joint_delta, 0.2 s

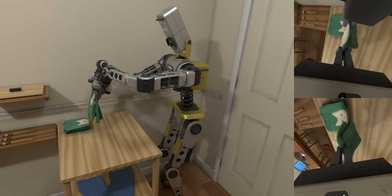R joints 60 -5 -19 65 23 -100 99, 614 -41 1027, 31 25 -92, -90 -23 -37, 8. L joints 89 22 -88 79 74 -66 -20, 593 37 1026, 42 -23 -88, -90 -23 -37, 6. Torso joints 458. Base. Camera 501 1220 1488, -18 -91 -36, -98 18 2

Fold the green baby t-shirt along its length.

R496480495498497475522501 L492537508532527485491498 B500500500
